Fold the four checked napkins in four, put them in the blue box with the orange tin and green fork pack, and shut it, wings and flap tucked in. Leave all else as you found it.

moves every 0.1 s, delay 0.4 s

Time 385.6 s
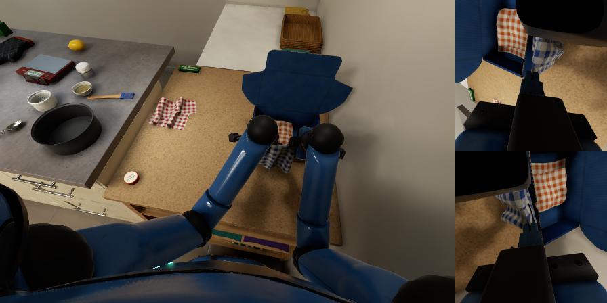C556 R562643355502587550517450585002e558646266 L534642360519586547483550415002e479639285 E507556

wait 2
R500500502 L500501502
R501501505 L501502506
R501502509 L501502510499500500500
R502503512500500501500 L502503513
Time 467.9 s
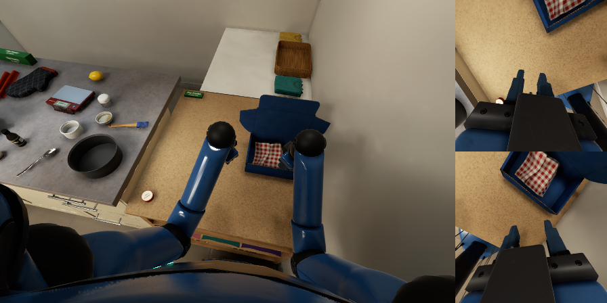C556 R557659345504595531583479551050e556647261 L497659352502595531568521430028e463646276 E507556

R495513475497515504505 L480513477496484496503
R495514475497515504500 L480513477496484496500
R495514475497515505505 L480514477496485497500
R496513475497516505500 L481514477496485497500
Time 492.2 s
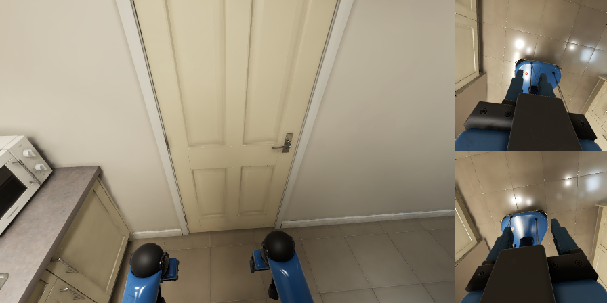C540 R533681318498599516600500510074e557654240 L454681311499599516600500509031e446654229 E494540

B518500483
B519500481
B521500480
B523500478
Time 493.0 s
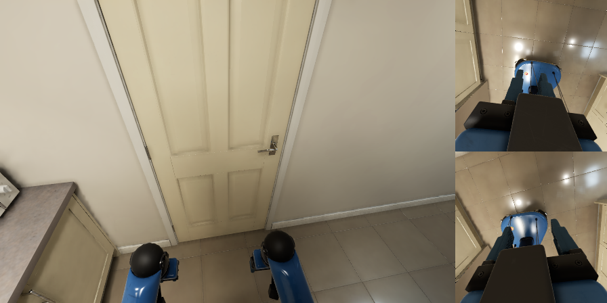C540 R533681318498599516600500510074e557654240 L454681311499599516600500509031e446654230 E494540

B530500471
B531500470
B533500469
B534500468
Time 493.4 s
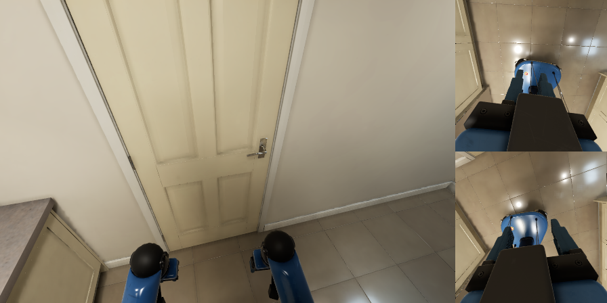C540 R533681318498599516600500510074e557654240 L454681311499599516600500509031e446654231 E494540

B535500467
B536500466
B537500465
B538500464
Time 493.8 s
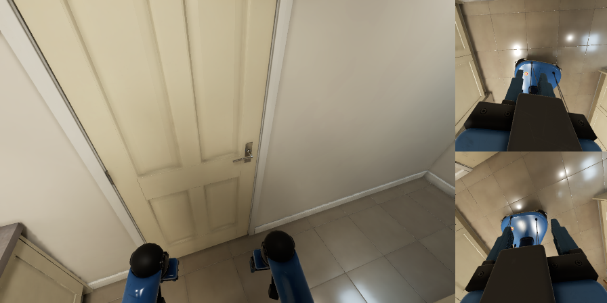C540 R533681318498599516600500510074e557654241 L454681311499599516600500509031e446654231 E494540

B539500463
B540500462
B541499461
B541499461
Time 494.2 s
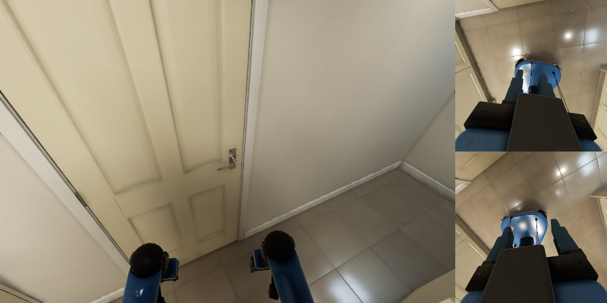C540 R533681318498599516600500510074e557654240 L454681311499599516600500509031e446654231 E494540

B541500461
B542500460
B543500459
B544499459
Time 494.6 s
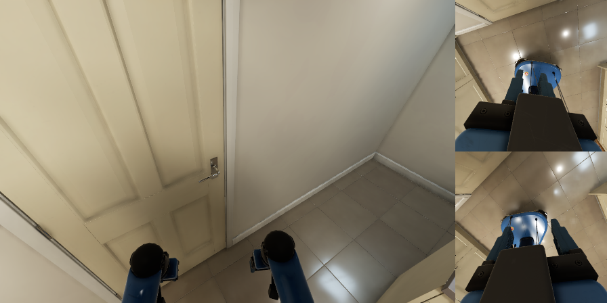C540 R533681318498599516600500510074e557654241 L454681311499599516600500509031e446654231 E494540

B544499459
B544499458
B544500458
B544500458
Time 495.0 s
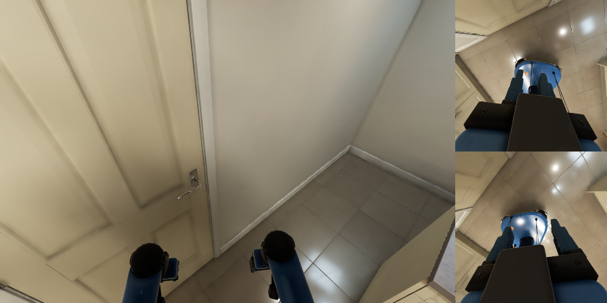C540 R533681318498599516600500510074e557654241 L454681311499599516600500509031e446654232 E494540

B544500458
B544499458
B544499458
B544500458
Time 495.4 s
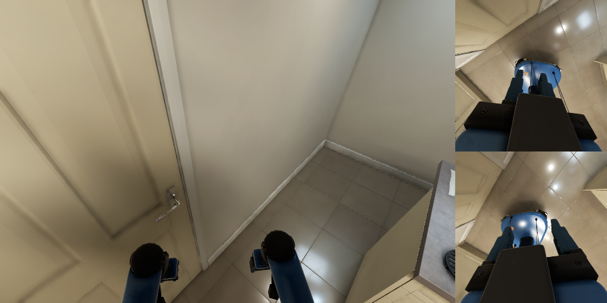C540 R533681318498599516600500510074e557654240 L454681310499599516600500509031e446654231 E494540

B544500459
B544499459
B543499459
B542500459
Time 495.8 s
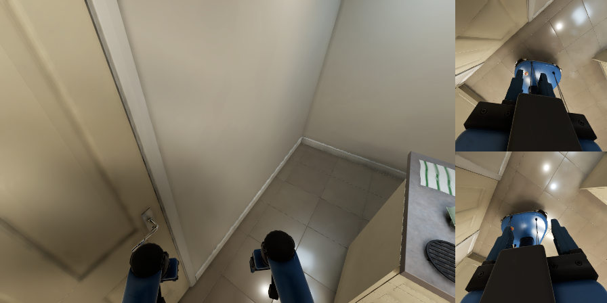C540 R533681318498599516600500510074e557654241 L454681311499599516600500509031e446654232 E494540

B542500460
B541499461
B541499462
B540500462
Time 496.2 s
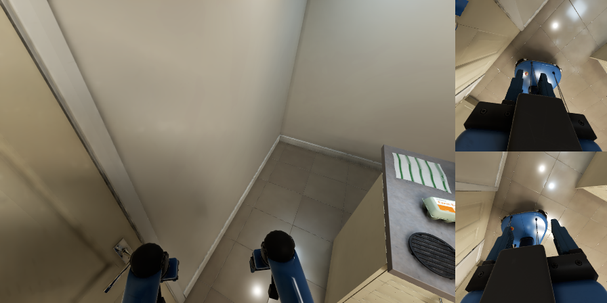C540 R533681318498599516600500510074e557654240 L454681310499599516600500509031e446654231 E494540

B539500463
B538500464
B537500465
B537500465
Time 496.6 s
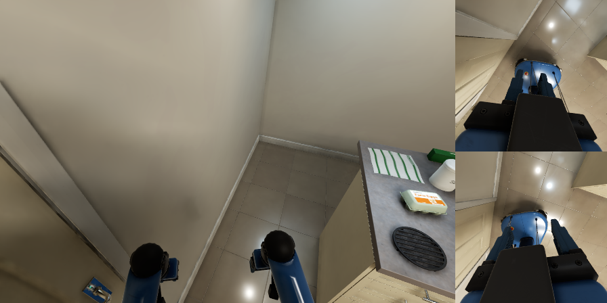C540 R533681318498599516600500510074e557654240 L454681311499599516600500509031e446654231 E494540

B535500466
B534500467
B533500469
B532500470
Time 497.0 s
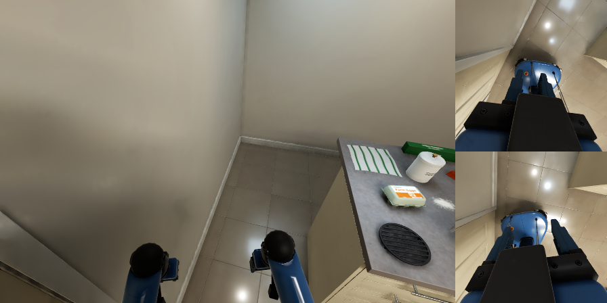C540 R533681318498599516600500510074e557654240 L454681311499599516600500509031e446654231 E494540

B530500471
B529500472
B528500474
B526500475
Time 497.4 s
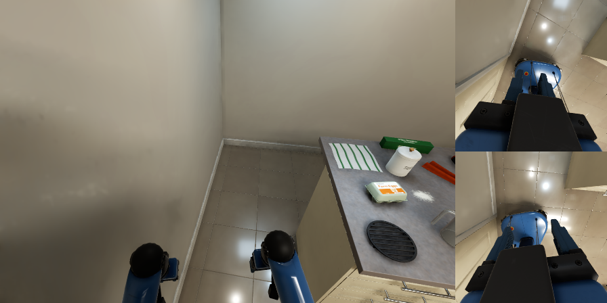C540 R533681318498599516600500510074e557654240 L454681310499599516600500509031e446654230 E494540

B525500477
B524500478
B522500479
B520500481
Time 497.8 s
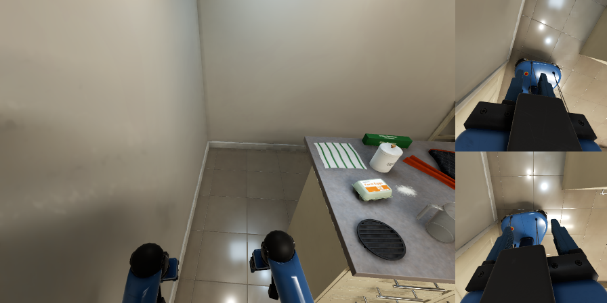C540 R533681318498599516600500510074e557654240 L454681310499599516600500509031e446654230 E494540

B518500483
B516500484
B515501485
B514501487
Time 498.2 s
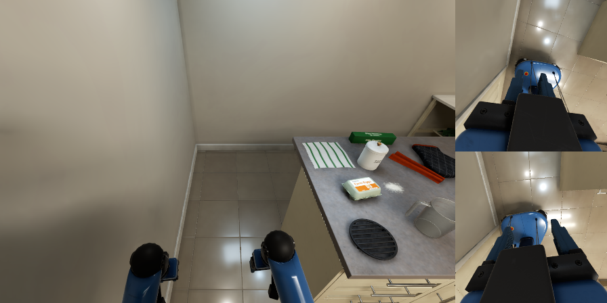C540 R533681318498599516600500510074e557654239 L454681310499599516600500509031e446654229 E494540

B512500489
B510500491
B508500492
B507500494
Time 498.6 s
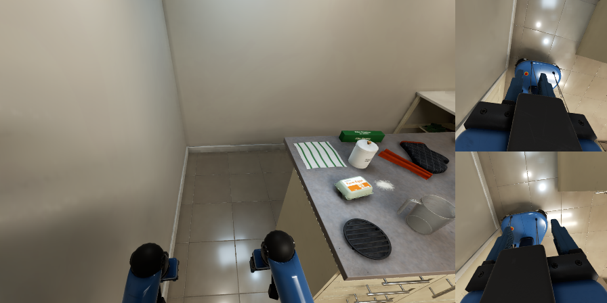C540 R533681318498599516600500510074e557654239 L454681311499599516600500509031e445654229 E494540

B505500496
B503500497
hold
hold
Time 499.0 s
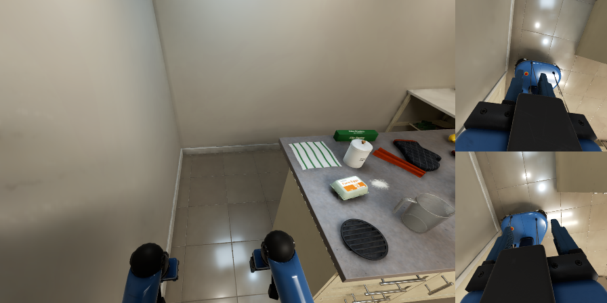C540 R533681318498599516600500510074e557654239 L454681310499599516600500509031e446654228 E494540

hold
hold
B501500500
B503500500
